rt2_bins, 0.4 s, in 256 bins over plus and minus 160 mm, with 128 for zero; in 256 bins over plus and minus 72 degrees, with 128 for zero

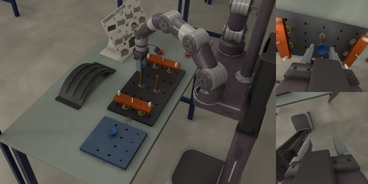R 77 -442 301, 0 -1 -100, 0 -100 1, 74. L 500 -28 171, -1 0 -100, 0 -100 0, 52. Base. Camera -126 1232 1320, 33 -64 -69, -89 -46 0

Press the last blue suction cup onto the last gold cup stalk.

0 128 128 128 128 128 128 55 124 171 139 128 128 128 113 128 128 128
